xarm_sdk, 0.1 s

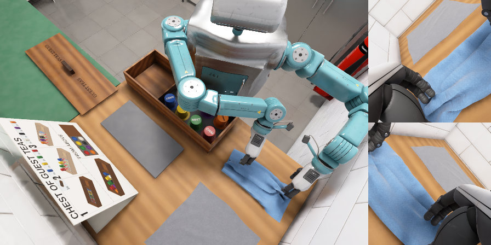R 468 165 48, -1 1 -100, 97 -25 -1, 47, tips 15 16 125, 21 77 126, 4 79 126. L 542 331 49, 0 0 -100, -90 43 0, 48, tips 15 -16 125, 21 -79 126, 4 -78 125. Base. Camera 775 -49 844, -43 -8 -90, -25 97 3
right.set_servo_cartesian([468.2, 164.8, 48.4, -179.4, -0.1, 75.5])
right.set_gripper_position(418)
right.move_thumb(15.3, 15.8, 124.8)
right.move_index(21.0, 77.0, 125.5)
right.move_middle(4.4, 79.1, 125.5)
left.set_servo_cartesian([541.8, 330.6, 48.7, 179.9, 0.0, -115.2])
left.set_gripper_position(422)
left.move_thumb(15.2, -15.8, 124.9)
left.move_index(21.1, -78.9, 125.6)
left.move_middle(4.3, -77.9, 125.4)
base.move(0.0, 0.0, 0.0)

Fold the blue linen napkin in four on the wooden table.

right.set_servo_cartesian([464.9, 163.3, 46.4, -179.3, -0.1, 75.0])
right.set_gripper_position(340)
right.move_thumb(15.3, 20.8, 124.8)
right.move_index(21.1, 72.0, 125.5)
right.move_middle(4.4, 74.7, 125.5)
left.set_servo_cartesian([542.5, 334.6, 46.8, 179.9, -0.1, -115.0])
left.set_gripper_position(342)
left.move_thumb(15.2, -19.8, 124.9)
left.move_index(21.1, -74.3, 125.6)
left.move_middle(4.4, -72.9, 125.5)
base.move(0.0, 0.1, 0.0)
